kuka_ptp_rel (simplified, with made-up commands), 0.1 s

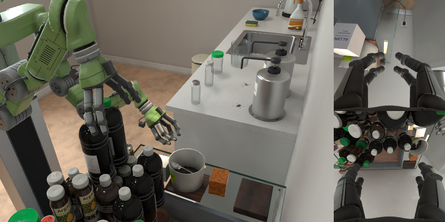R joints -2 76 52 10 109 160 21, 677 -184 427, 34 0 -94, 0 100 0, 126, tips 18 -74 147, 18 74 147, -18 74 147, -18 -74 147. L joints -5 0 42 86 29 -97 -53, 666 153 93, 73 -5 -68, -1 100 -9, 24, tips 18 21 146, 18 -19 146, -18 -19 146, -18 19 146. Torso joints 649. Camera 1072 -664 830, -39 74 -55, 90 44 -4

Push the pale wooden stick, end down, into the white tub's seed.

L: PTP_REL {A1 -0.38, A2 0.50, A3 -1.22, A4 -0.77, A5 -1.13, A6 2.18, A7 -1.93}
L: GRIP(26.2)
